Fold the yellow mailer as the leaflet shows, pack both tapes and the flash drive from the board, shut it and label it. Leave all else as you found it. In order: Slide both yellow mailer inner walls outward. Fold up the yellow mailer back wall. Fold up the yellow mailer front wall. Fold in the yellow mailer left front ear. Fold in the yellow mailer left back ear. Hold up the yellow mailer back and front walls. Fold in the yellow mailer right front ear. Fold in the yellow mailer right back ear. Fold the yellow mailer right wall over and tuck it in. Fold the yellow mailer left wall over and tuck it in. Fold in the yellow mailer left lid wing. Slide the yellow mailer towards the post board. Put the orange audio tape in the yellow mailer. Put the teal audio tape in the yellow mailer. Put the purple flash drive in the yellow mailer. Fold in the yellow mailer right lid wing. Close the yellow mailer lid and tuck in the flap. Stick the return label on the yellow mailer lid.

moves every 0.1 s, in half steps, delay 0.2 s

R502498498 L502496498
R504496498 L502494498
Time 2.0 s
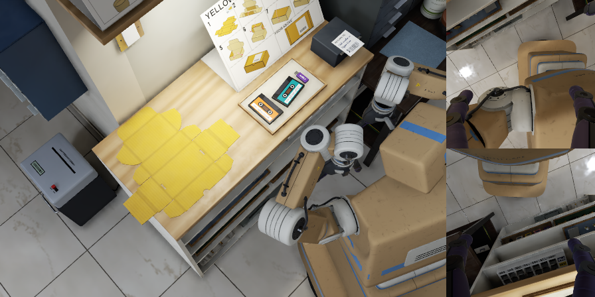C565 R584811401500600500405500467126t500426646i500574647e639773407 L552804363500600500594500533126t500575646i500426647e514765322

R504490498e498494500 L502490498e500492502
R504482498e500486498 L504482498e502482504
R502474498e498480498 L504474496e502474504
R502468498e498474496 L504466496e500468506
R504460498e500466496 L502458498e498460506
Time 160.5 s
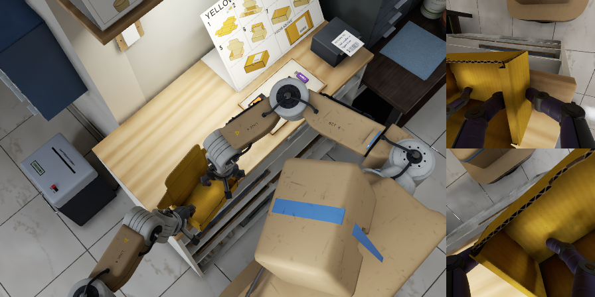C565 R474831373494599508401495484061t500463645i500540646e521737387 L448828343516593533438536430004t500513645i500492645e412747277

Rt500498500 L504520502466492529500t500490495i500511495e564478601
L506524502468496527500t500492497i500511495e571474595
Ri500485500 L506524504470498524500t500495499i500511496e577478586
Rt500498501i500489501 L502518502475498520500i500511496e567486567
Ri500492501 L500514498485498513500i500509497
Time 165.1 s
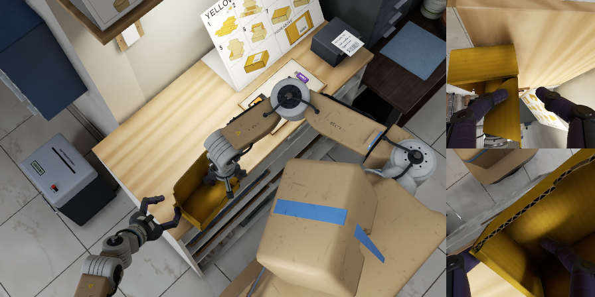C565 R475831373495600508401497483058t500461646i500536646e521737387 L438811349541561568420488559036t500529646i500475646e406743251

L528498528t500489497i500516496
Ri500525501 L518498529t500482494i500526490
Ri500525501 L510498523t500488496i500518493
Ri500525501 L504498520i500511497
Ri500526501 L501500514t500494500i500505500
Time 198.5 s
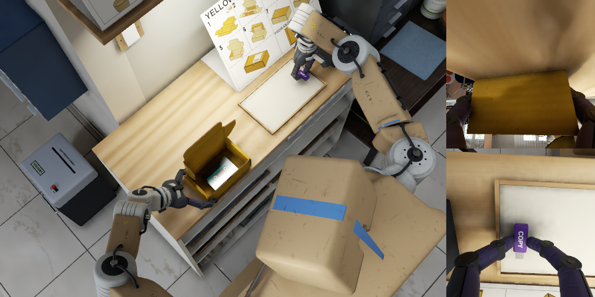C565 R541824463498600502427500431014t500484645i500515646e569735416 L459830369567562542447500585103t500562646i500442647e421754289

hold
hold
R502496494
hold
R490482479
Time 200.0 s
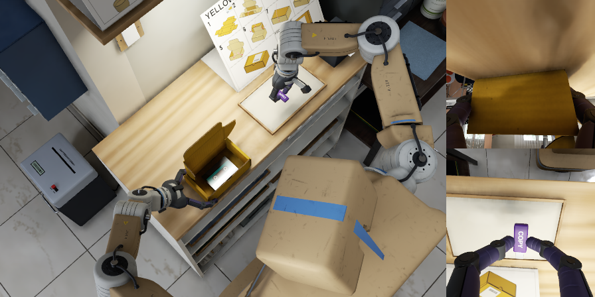C565 R518810431496600505427501431014t500484645i500515646e569722414 L459830369567562542447500585103t500562646i500442647e421754289

R439482410e438484481
R435484411e432490477
R431488417498500502500e423480466
R426492419
R424494426
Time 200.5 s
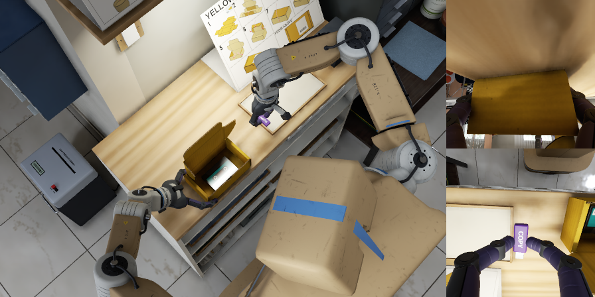C565 R502806408496600505427501432014t500484645i500515646e553716408 L459830369567562542447500585103t500562646i500442647e421754289

R422496426
R422498428500500500500
R424502430
R424510430
R439534442e435530441
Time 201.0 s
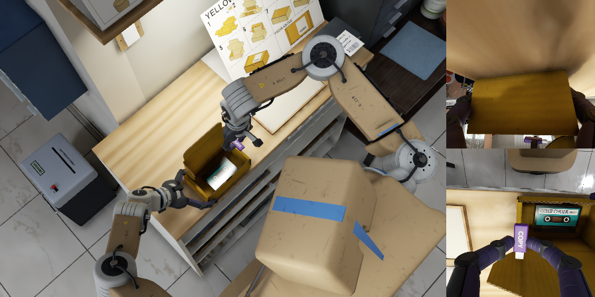C565 R482806389496600505427500432014t500484645i500515646e532717395 L459830369567562542447500585103t500562646i500442647e421754289

R465568465e455546461
R489582487e477558488
R500574498e488560499
R504552502
R504528500
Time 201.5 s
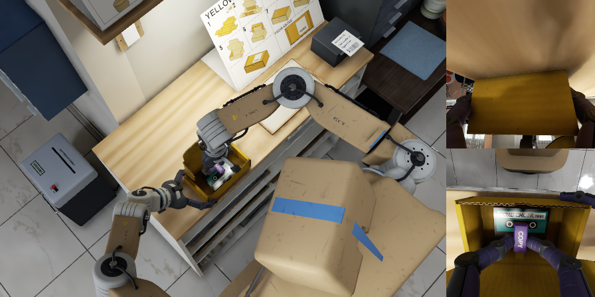C565 R471820379496600505427501432014t500484645i500515646e522729386 L459830368567562542447500585103t500562646i500442647e421754289

R504512500
hold
Rt500504498i500495498
Rt500499500i500499500
Rt500498500i500502500
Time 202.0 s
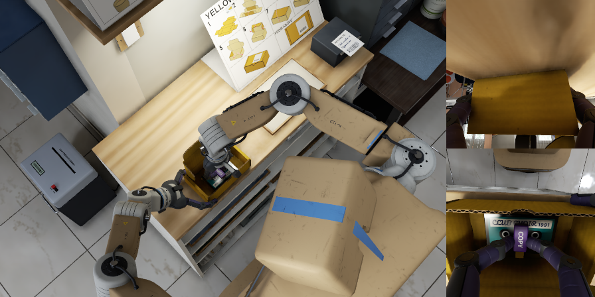C565 R471826379496600505427500432015t500483645i500515646e521732387 L459830368567562542447500585103t500562646i500442647e421754289

Rt500496500i500504500
Rt500491500i500510500
Rt500490501i500511501
Rt500490501i500512501
Rt500493501i500510501
R504488498t500494501
R504468498i500505501
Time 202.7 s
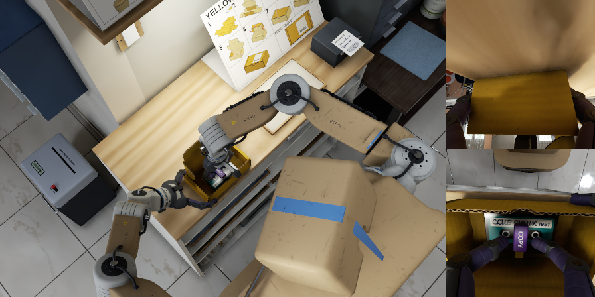C565 R471826379495600505427500432035t500473646i500525646e521732387 L459830368567562542447500585103t500562646i500442647e421754289

R504448500
R508438501500502502500t500501500i500499500
R514436505491510509500t500502500i500498500
R521440510475524520500t500503500
R526442520462534527500i500498500
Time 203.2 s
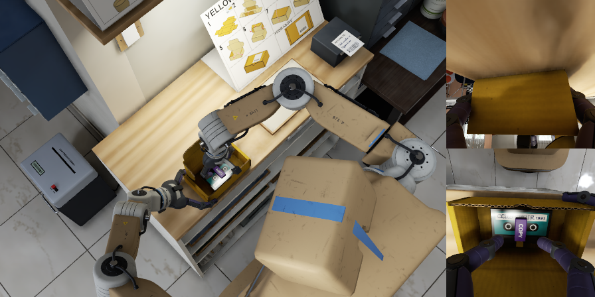C565 R471816379494600505426499432045t500469646i500530647e525724390 L459830368567562542447500585103t500562646i500442647e421754289

R532448530456538529500
R535452535454538528500
R537456537452538524500e625530563
R535460535450536522500e618536545
R535460537445534520500e611540534
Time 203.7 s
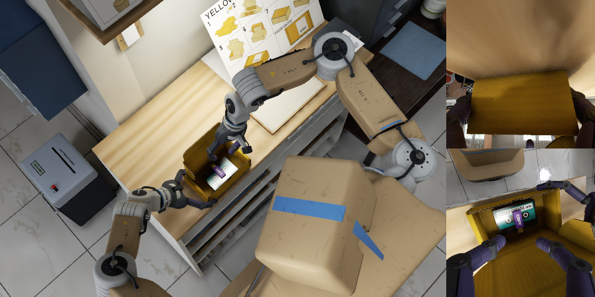C565 R478802385469592478415462464040t500472646i500528647e555728412 L459830369567562542447500585103t500562646i500442647e421754289

R533462540445530518500
R529464544443530516500
R522470548441528515500
R512476553441524513500
R502482558439520511500
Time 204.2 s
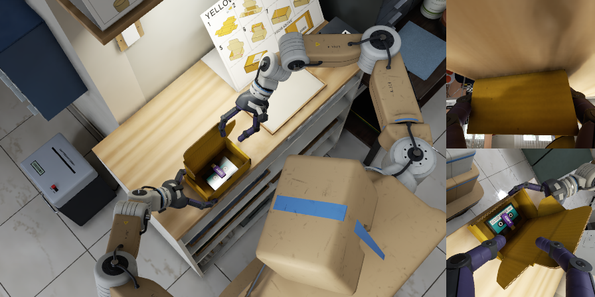C565 R485792396445568451418443513040t500472646i500528647e580738417 L459830369567562542447500585103t500562646i500442647e421754289

R496488558439518511500
R495492544451514510500
R497496518474508504500
hold
R498496496500500500500
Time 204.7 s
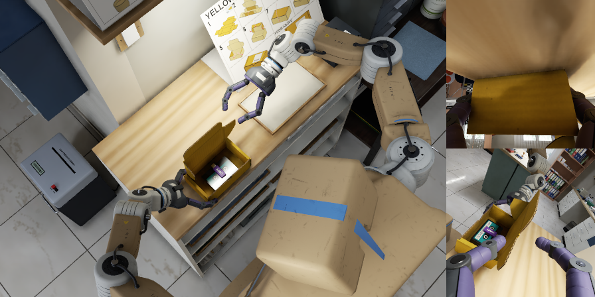C565 R485788409432535436428453551040t500472646i500528647e578746416 L459830369567562542447500585103t500562646i500442647e421754289

R500498496
hold
R496498480 Lt500483502i500524501
R488498451 Lt500474501i500537498
R475500432 Lt500473501i500538498
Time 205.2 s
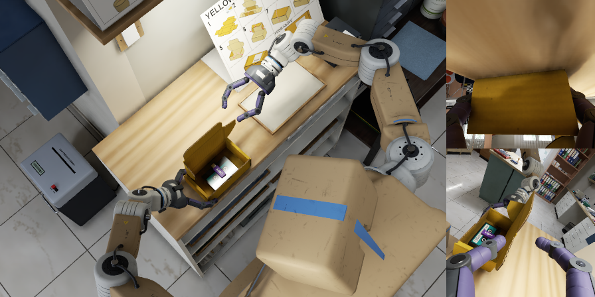C565 R485788409432534436428453551040t500472646i500528647e578747416 L459830369567562542447500585103t500562646i500442647e421754289

R459500433 Lt500471500i500539497
R452498455511494509500t500513500i500488500 Li500538497
R457496491532486526500 Lt500474500i500537497
R479498508556480546500t500512500i500488500 Li500536498
R504500496575478562500i500494500e532490504 Lt500476501i500535498
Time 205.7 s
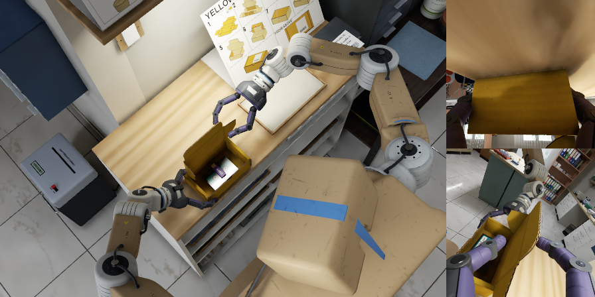C565 R476788397432535435429447546030t500477647i500524647e575750415 L459830369567562542447500585101t500561646i500444647e421754289

R521506480586480572500t500503499i500497499 Li500533498
R524510474592482573500t500500499i500498500 Lt500477501i500532499
R520516478594484571500i500496499 Lt500478501i500531499
R515522481598486569500e548512492 Li500530499
R511528485597492563500t500503499i500494498 Lt500479501
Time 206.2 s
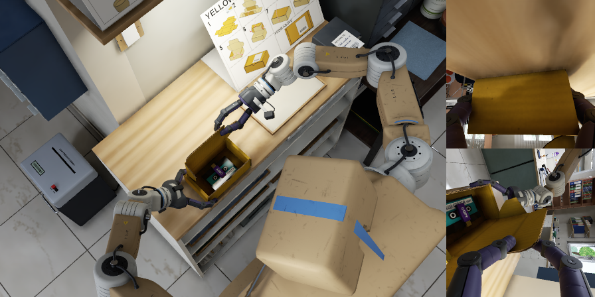C565 R477790395422535448471406481016t500485646i500518647e588751415 L459830369567562542447500585101t500562646i500444647e421754289

R509530487594496553500t500506498i500489496 Li500529499
R505530492586500544500t500509497i500484494
R502528494577504540500t500508497i500483494
R500524498565506533500
R500522500554506528500i500486495
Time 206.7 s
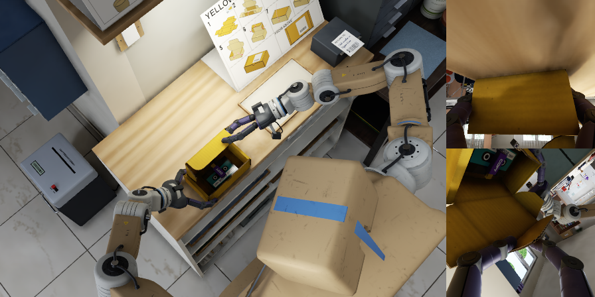C565 R479796393409527469514447416013t500488645i500518647e596756412 L459830369567562542447500585101t500562646i500444647e421754289

R500516500540504519500t500505498i500488495
R500510500521504508500t500504498i500489496 Lt500480501i500527499
R512500499506502502500t500501499i500491496
R534492501t500493501i500499499e524482500
R550488522510496493500t500485502i500509500 Li500526500
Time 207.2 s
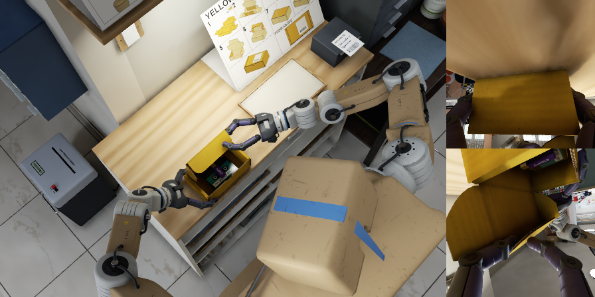C565 R479800393404518479517481403010t500489644i500516646e597761410 L459830369567562542447500585101t500562646i500444647e421754289

R552486556525484482500t500485501i500512500 Lt500480502i500525500
R546490581534474475500t500488500i500512500 Lt500481502i500524500
R535496594536468473500t500495500
R513512591534466473500t500498500i500502500
R482528582532462473500 Lt500480501
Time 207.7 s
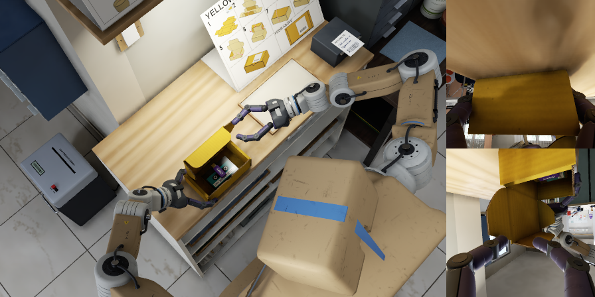C565 R490798405410533472528495404039t500472646i500528646e603749412 L459830369567562542447500585101t500563646i500444647e421754289

R453544564530460476500
R436550549526458478500
R429544513521466484500
R429532467513482491500 Li500526500
R460518445
